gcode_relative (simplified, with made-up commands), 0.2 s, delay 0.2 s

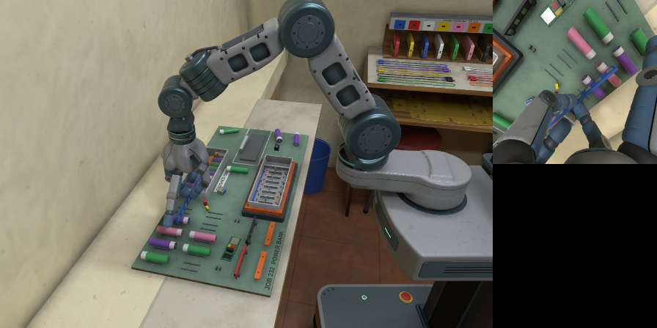R 633 -24 84, 2 -1 -100, 97 -23 3, 0, tips 0 -8 157, 126 0 136, 0 9 157, -20 0 125. Base. Camera 458 687 686, 4 -81 -59, -100 -2 -3

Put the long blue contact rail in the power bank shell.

G91 G1 X-47.6 Y-24.6 Z0.4 A-0.2 B-0.7 C0.0 S0.0
